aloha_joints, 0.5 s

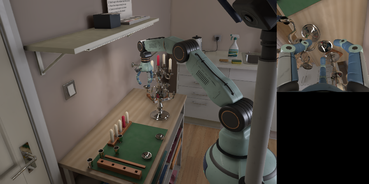R joints 33 45 52 3 80 15, 535 -349 243, -2 1 -100, 65 -76 -2, 67, tips 0 -42 147, 36 21 147, -36 21 147. Torso joints 309. Base. Camera 82 816 775, 37 -82 -43, -92 -39 -4
[0.583, 0.777, 0.914, 0.051, 1.392, 0.269, 0.47, 0.000, -0.042, 0.147, 0.036, 0.021, 0.147, -0.036, 0.021, 0.147, 0.309, 0.000, 0.000, 0.000]

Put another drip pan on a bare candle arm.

[0.457, 0.504, 1.415, 0.076, 1.101, 0.307, 0.47, 0.000, -0.042, 0.147, 0.036, 0.021, 0.147, -0.036, 0.021, 0.147, 0.309, 0.000, 0.000, 0.000]
